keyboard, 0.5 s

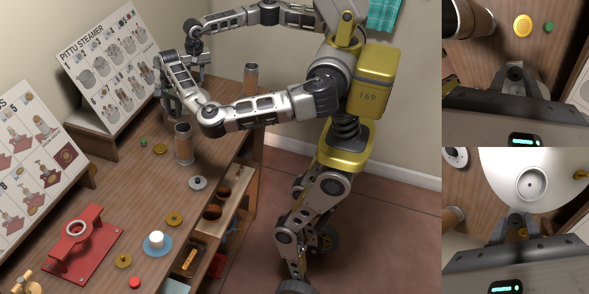R -91 930 1398, 1 100 0, -96 1 -28, 37. L -159 929 1193, 0 100 0, -81 0 58, 37. Base. Camera 1051, 0 68 74, 100 -1 0

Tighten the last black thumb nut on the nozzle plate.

R> q56 L> q28 x12
